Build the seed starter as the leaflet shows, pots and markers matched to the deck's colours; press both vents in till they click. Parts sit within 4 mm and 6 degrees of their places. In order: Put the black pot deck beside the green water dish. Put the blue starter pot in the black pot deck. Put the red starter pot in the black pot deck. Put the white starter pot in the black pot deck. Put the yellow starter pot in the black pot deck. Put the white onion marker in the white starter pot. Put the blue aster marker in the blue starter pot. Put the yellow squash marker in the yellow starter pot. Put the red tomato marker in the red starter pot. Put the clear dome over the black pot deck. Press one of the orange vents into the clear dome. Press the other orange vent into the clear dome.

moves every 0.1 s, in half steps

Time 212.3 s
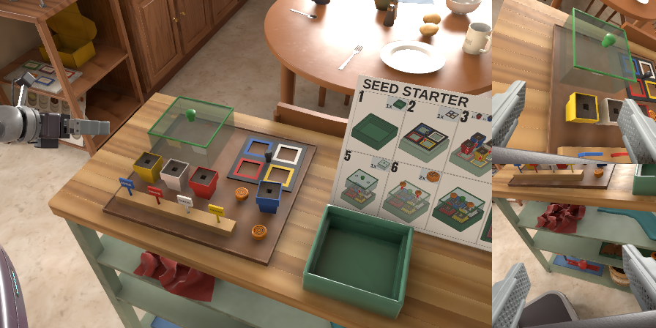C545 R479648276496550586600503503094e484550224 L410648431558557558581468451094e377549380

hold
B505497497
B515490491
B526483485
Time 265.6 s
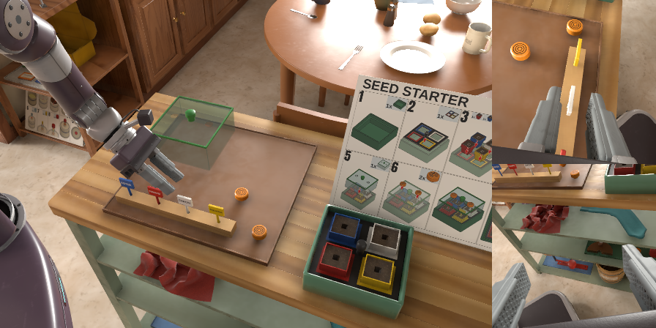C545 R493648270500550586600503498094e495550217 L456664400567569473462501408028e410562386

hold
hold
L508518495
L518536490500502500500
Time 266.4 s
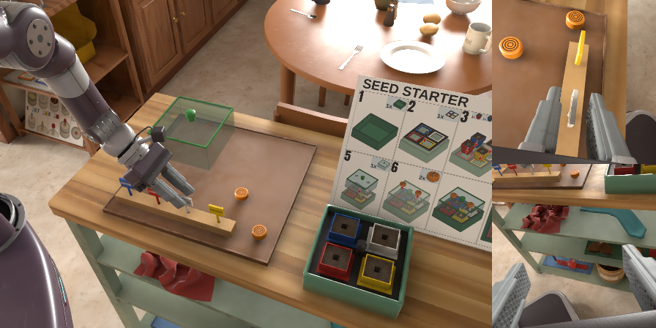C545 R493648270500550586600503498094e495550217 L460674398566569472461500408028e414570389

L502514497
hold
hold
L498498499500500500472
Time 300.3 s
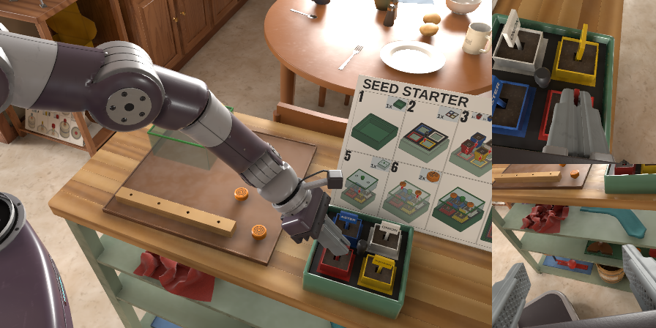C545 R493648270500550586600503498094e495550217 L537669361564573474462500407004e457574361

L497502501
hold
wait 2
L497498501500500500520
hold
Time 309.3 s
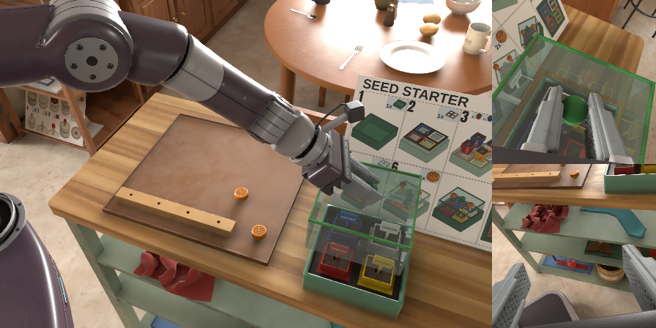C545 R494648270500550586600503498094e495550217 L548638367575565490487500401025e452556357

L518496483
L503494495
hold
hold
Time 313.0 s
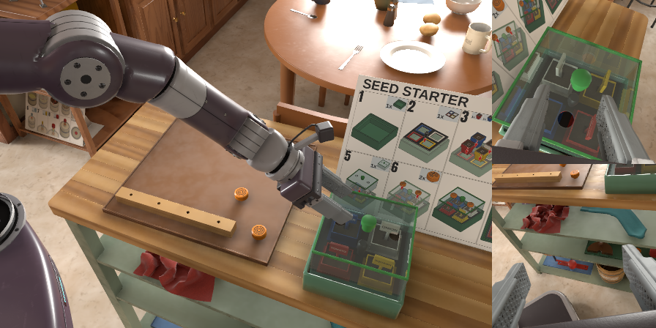C545 R493648269500550587600503498094e495550217 L535650371574566487482501402049e447563360

L402534538500514507500
L405544536501514506500
L408554535501514506500
L410562532501514506500
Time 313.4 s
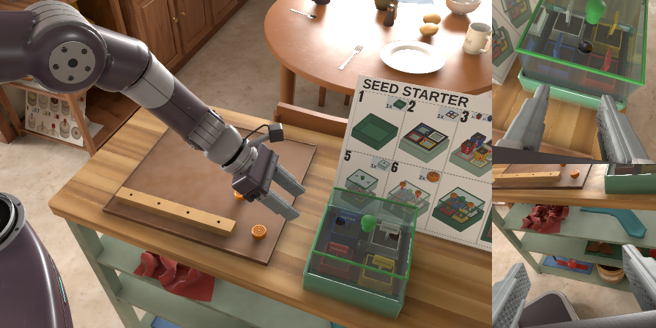C545 R493648270500550586600503498094e495550217 L514659379570569480472501404049e439564367

L416564530501512506500
L422562527501510506500
L440550522500508504500
L456536515501506503500
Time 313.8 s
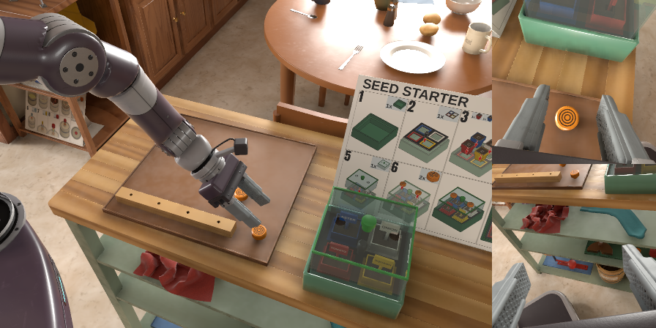C545 R493648270500550586600503498094e495550217 L498672385566571475464500407049e435571375

L476518509
hold
hold
hold
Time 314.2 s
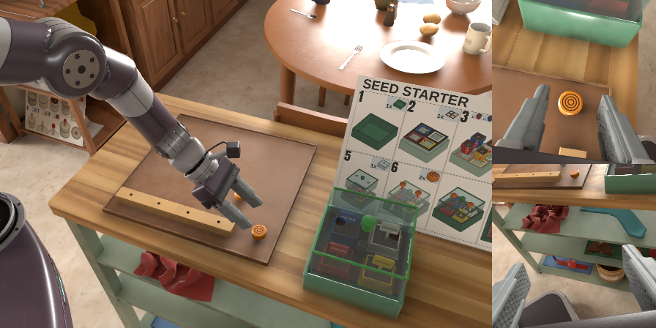C545 R493648270500550586600503498094e495550217 L496674386565572474463500407049e434573377

hold
L509518494
L521536489499500502500
L520538491
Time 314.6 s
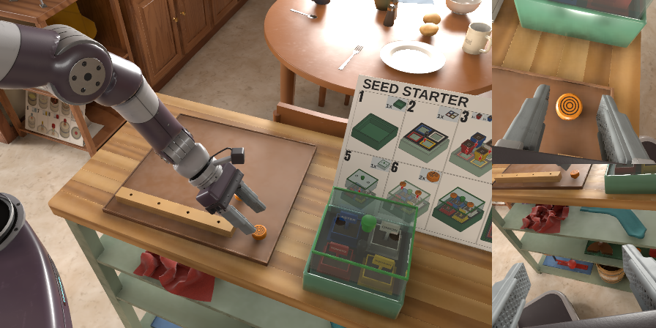C545 R493648270500550586600503498094e495550218 L498678385564572474463500407049e437576377

L515532495
L509530496
L505526496
L501514498
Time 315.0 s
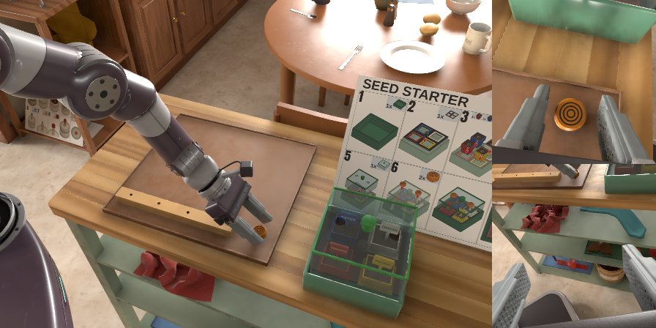C545 R493648270500550586600503498094e495550217 L501685384564572474463499407049e439583377

hold
hold
L497498501500500500470
hold
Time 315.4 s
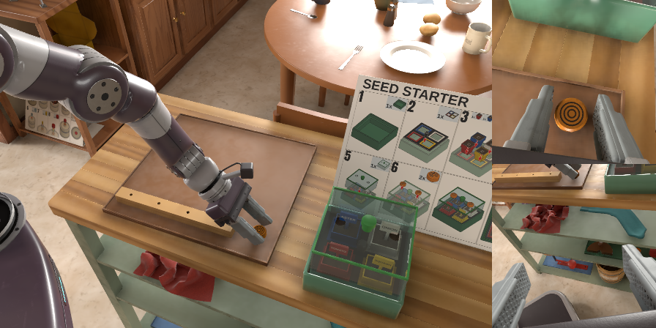C545 R493648270500550586600503498094e495550217 L501686384564572474463500407042e439583377

hold
hold
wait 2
L500476500
L501450498
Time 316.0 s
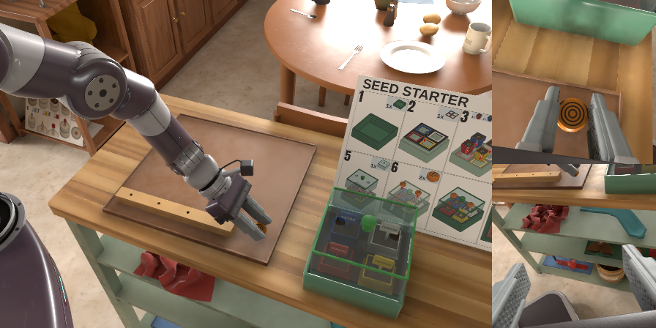C545 R493648270500550586600503498094e495550217 L501682384564572474463500407030e439582377

L508430495
L517422492
L534418486
L550420479
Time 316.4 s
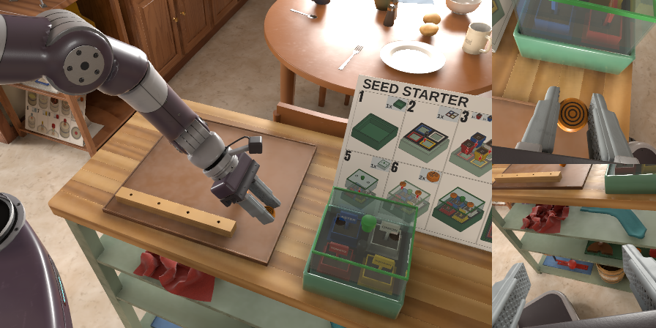C545 R493648270500550586600503498094e495550217 L507666382564572475463500407030e439569373

L565426474
L576434472500502500500
L580442469
L584450467
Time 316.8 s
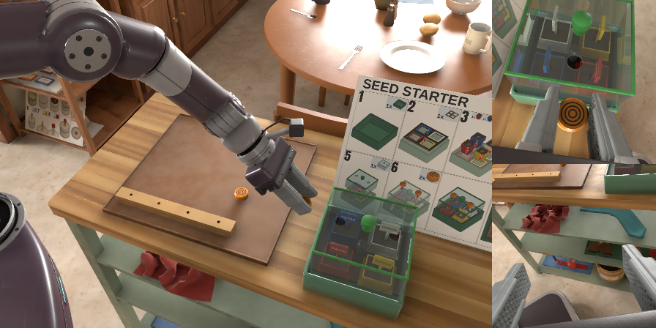C545 R493648270500550586600503498094e495550218 L524652375563573474462500407030e445560368

L586460466
L589468466500500500500
L591476467
L585484468
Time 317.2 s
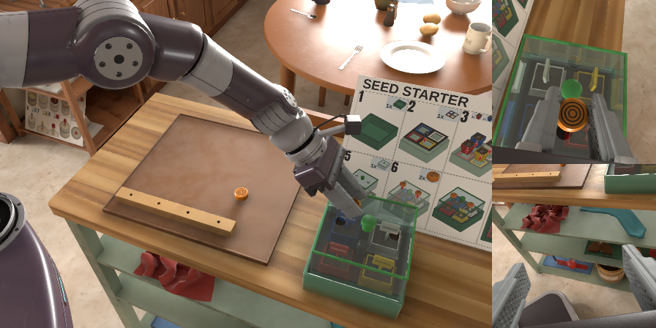C545 R493648270500550586600503498094e495550217 L545647368563573474462499407030e456560364

L567490475
L544492485
L521494492
hold
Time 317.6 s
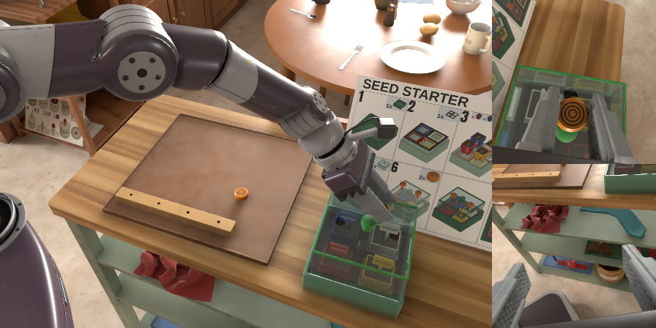C545 R493648270500550586600503498094e495550217 L554646364563573474462500407030e463563361

hold
hold
L496500502499500502500
hold
